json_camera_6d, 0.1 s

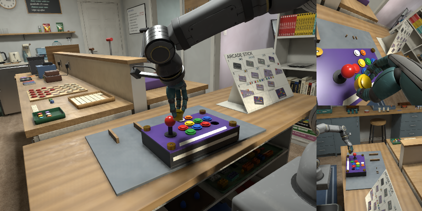R 56 16 582, 6 95 31, 49 -30 82, 28, tips 13 18 104, 20 59 105, 5 59 105. Base. Camera 358, -6 -95 -31
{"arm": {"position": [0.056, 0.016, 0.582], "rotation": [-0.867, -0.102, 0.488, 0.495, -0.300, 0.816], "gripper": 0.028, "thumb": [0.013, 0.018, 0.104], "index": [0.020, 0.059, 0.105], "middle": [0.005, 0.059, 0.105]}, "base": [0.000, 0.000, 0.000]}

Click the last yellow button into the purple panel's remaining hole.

{"arm": {"position": [0.123, 0.004, 0.629], "rotation": [-0.849, -0.111, 0.517, 0.525, -0.296, 0.798], "gripper": 0.013, "thumb": [0.013, 0.030, 0.102], "index": [0.019, 0.052, 0.104], "middle": [0.005, 0.054, 0.104]}, "base": [0.000, 0.000, 0.000]}
